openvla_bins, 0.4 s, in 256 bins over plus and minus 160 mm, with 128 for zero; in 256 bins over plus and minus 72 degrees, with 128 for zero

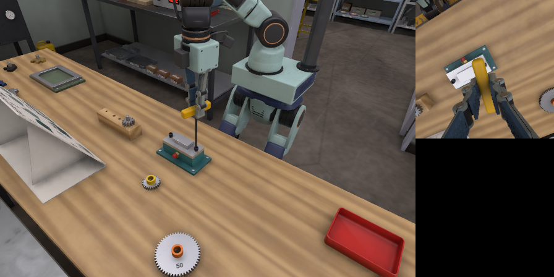R -30 -81 714, -2 78 63, 63 50 -59, 17. Base. Camera 596, 3 -78 -63

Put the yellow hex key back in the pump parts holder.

98 97 128 127 155 150 0 128 128 128
